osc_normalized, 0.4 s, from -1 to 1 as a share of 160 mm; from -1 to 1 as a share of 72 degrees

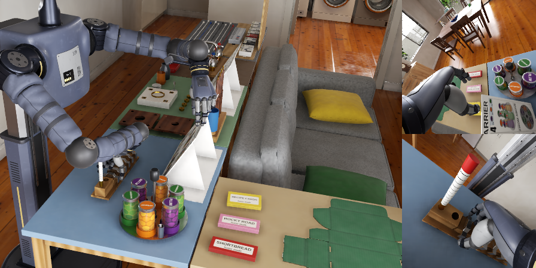R 267 2 40, 0 -1 -100, -99 -13 0, 44, tips 15 6 125, 15 87 126, 6 43 75, -10 40 66, -21 39 60. L 580 40 344, 0 0 -100, -58 82 0, 66, tips 15 -6 124, 24 -87 125, 6 -88 125, -10 -40 66, -21 -39 60. Base. Camera 1057 -1274 1034, -29 83 -48, 93 36 7

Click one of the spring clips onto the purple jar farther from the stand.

[0.001, 0.000, -0.012, 0.000, 0.000, 0.000, 0.24, 0.000, 0.027, 0.000, 0.000, -0.024, 0.000, 0.000, 0.000, 0.000, 0.000, 0.000, 0.000, 0.000, 0.000, 0.000, 0.000, 0.000, 0.000, 0.000, 0.000, 0.000, -0.39, 0.000, 0.000, 0.000, 0.000, 0.000, 0.000, 0.000, 0.000, 0.000, 0.000, 0.000, 0.000, 0.000, 0.000, 0.000, 0.000, 0.000, 0.000]
